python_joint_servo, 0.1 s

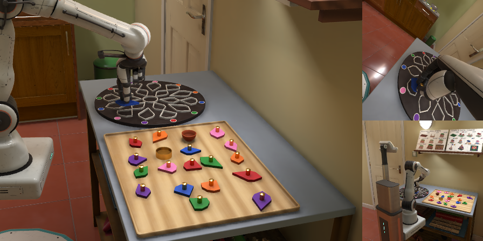R joints -17 4 112 19 76 -122, 450 258 91, 1 -1 -100, -15 99 -1, 4, tips 22 52 176, 34 76 177, 9 79 178, -14 61 80, -31 60 73. Torso joints 360. Base. Camera 508 -1400 789, 8 90 -43, 100 -8 2
arm.servo_j([-0.297, 0.066, 1.961, 0.340, 1.318, -2.121])
arm.gripper.move(0.004)
arm.move_thumb(0.022, 0.052, 0.176)
arm.move_index(0.034, 0.076, 0.177)
arm.move_middle(0.009, 0.079, 0.178)
arm.move_ring(-0.014, 0.061, 0.080)
arm.move_little(-0.031, 0.060, 0.073)
torso.move(0.360)
base.move(0.000, 0.000, 0.000)

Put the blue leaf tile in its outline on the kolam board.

arm.servo_j([-0.415, 0.147, 1.879, 0.302, 1.421, -2.248])
arm.gripper.move(0.000)
arm.move_thumb(0.021, 0.059, 0.174)
arm.move_index(0.034, 0.075, 0.177)
arm.move_middle(0.008, 0.075, 0.176)
arm.move_little(-0.030, 0.060, 0.072)
